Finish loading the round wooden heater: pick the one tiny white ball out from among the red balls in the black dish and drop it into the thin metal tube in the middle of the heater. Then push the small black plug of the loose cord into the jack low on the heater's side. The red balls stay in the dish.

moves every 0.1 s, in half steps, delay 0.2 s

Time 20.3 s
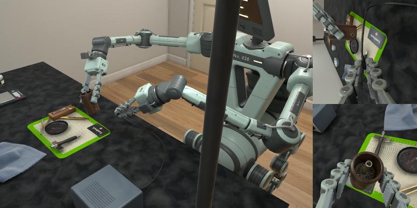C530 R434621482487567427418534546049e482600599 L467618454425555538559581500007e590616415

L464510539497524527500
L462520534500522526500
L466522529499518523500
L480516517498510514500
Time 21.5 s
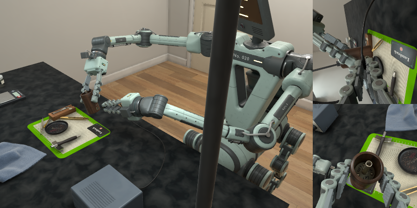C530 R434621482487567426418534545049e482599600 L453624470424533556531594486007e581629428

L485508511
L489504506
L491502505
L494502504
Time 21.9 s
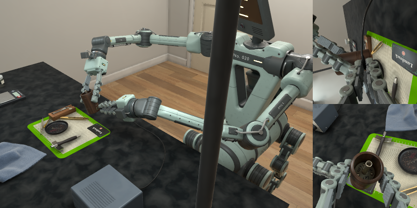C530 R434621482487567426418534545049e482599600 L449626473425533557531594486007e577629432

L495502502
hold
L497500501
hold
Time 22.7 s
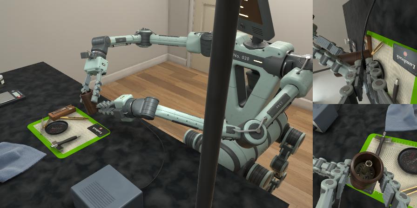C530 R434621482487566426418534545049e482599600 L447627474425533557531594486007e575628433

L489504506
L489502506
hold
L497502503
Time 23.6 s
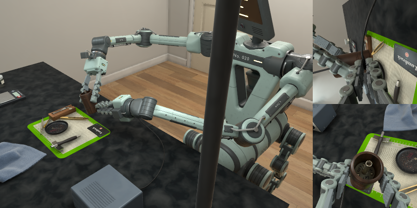C530 R433621483486567427418533546049e482599600 L446628475425533557531594486007e574628435

L479508513
L479508515
L478508517
L480508517
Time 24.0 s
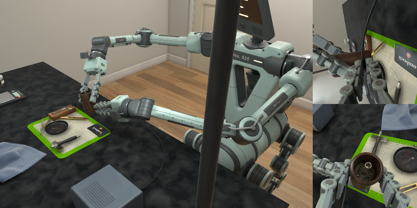C530 R432622483484567428418531547049e482599600 L443629476425533557531594486007e572628437

L481508520
L481508520
L482508521
hold
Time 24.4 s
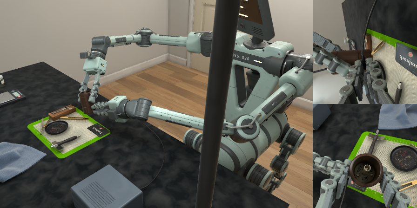C530 R431622484483568429418530549049e482599600 L441629476425533557531594486007e571627438

L486506522
hold
hold
L498502514
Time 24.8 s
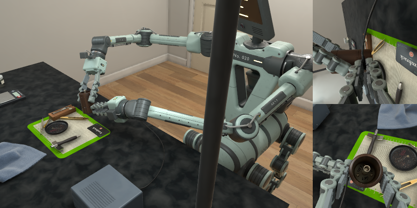C530 R430622485482569430418529549050e482599600 L441630476424533556531594487006e570627439

L507498509
L512494507
L515494506
L514494502
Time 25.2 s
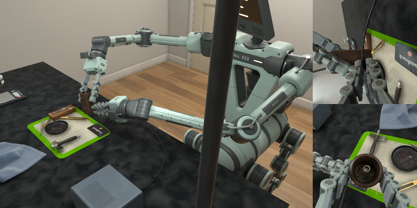C530 R431622484483568429418530548050e482599600 L442629476424533556531594486007e572627437

L513494501
L510494502
L510496502
L508496501
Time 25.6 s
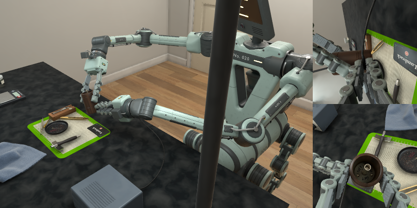C530 R434621482487567427418534545049e482599600 L445628474424533556531594486007e574628434

hold
hold
L502498501
L502498496
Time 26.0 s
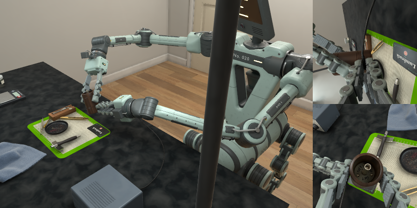C530 R434621482489567426418535544049e482599600 L446628474424533556531594486007e575628434

R496500500 L502498496
hold
hold
L503498499501500498516
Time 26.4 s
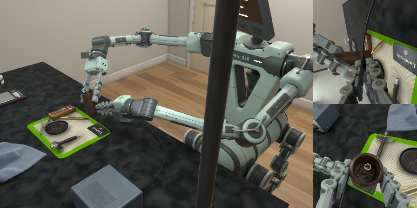C530 R434621482488566426418535545049e482599600 L446628474425533557531594486007e575628434

hold
L503498499500500500500
hold
hold
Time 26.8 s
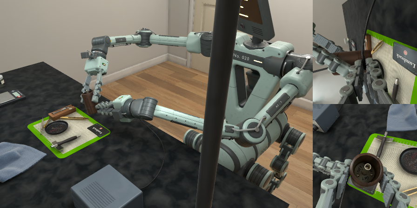C530 R434621482488566426418535545049e482599600 L446628474425534557532594487008e575628434

hold
hold
hold
L516492487
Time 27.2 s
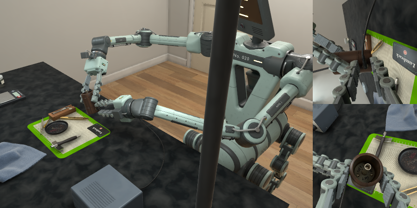C530 R434621482487566426418534545049e482599600 L446627473425534557532594486023e575628434

L534484475500498500518
L546480468508492497500e543514464
R500500500502502501500 L550478469514484493500e549516462
R492504499506510502500 L550476469519478491500
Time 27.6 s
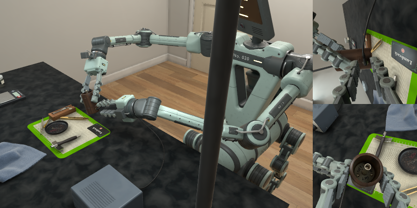C530 R434621482487566426418534545049e482599600 L449626472425534556532594486023e578628430

R486506496508520506500 L548476473522476490500
R484506496510524507500 L548478473522476490500
R483508495511524505500 L548478473523476488500
R482510497513524505500 L547478472523476488500
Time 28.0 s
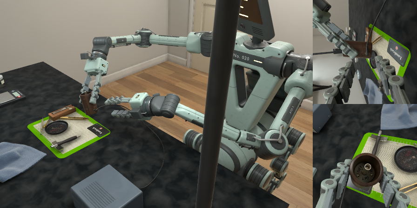C530 R432622482480569430421531553049e481599599 L461621464418532548538592505041e590631422

R482508497512524507500 L548478473520476489500
R484508496510524507500 L548476473520476489500
R484508496511524505500 L547478472522476490500
R484508497513524505500 L543482475520478489500
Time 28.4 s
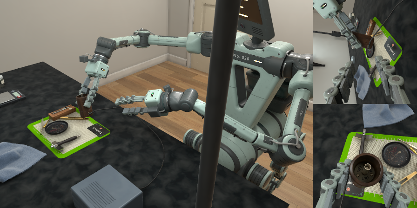C530 R428624481465574442431522569049e479598594 L472616458413532537543586527041e600631415

R484508497512524507500 L535484480517482492500
R484508497510524507500 L519490491
R486510498511524505500 L506498496503498499500
R488510497513524505500
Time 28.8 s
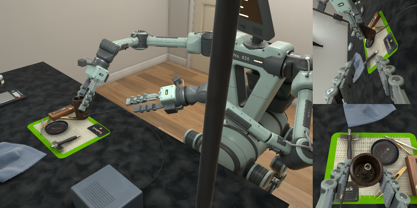C530 R424626480452576457445512582049e477598586 L481611452410534527543578546041e607632412

R488512497512522507500
R490524498507516505500
R490538498504510502500
R494540499
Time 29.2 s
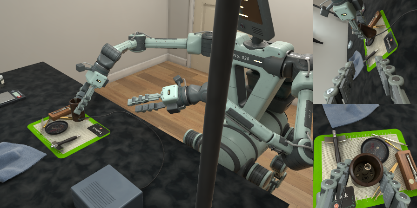C530 R421629479442577473460502592049e475598577 L482611452410534526543577547041e608632412

R498532499
R502524501
R502514501
R500506500e500492504
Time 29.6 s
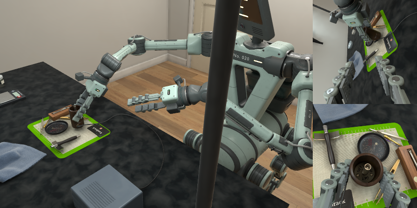C530 R420637479441577477464500593049e475601575 L482611452410534526543577547041e608632412

Re500496500
hold
hold
R500502500500500500523
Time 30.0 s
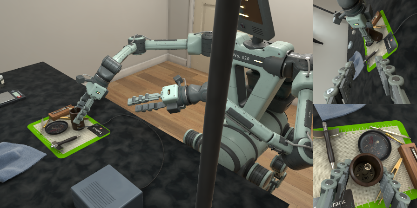C530 R420639479441577477464500593049e475601576 L482611452410534526543577547041e608632412

hold
hold
hold
hold
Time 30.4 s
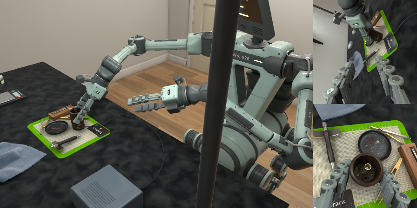C530 R420639479441577477464500593049e475601576 L482611452410534526543577547041e608632412

hold
hold
hold
R500496500
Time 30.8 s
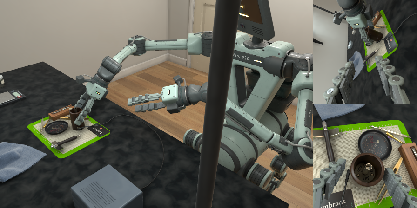C530 R420639479441577477464500593072e475601576 L482611452410534526543577547041e608632412

R502478501
R506456502
R507436503
R508424501
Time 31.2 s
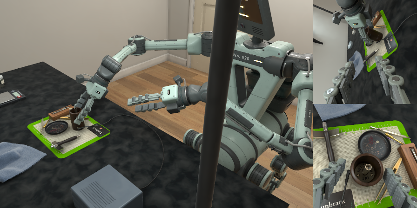C530 R420638479441577477464500593072e475600576 L482611452410534526543577547041e608632412

R508418497
R509422493e499468482
R508440491e498470480
R506458492
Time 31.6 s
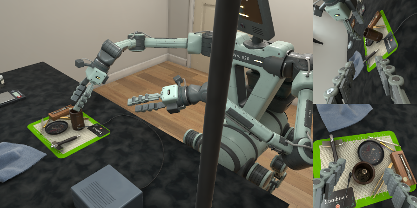C530 R422621479441577477464500593072e474595574 L482611452410534526543577547041e608632412

R502478496
hold
hold
hold
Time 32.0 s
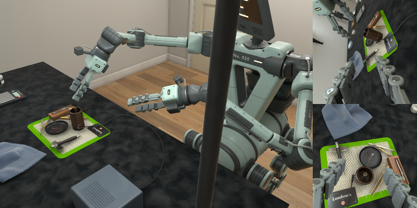C530 R423611478441577477464500593072e474591571 L482611452410534526543577547041e608632412

hold
hold
hold
hold
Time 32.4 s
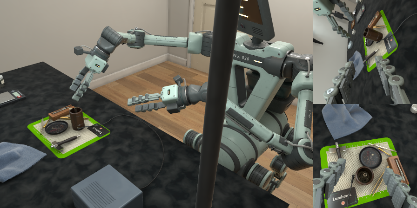C530 R423611478441577477464500593072e474591571 L482611452410534526543577547041e608632412

hold
hold
hold
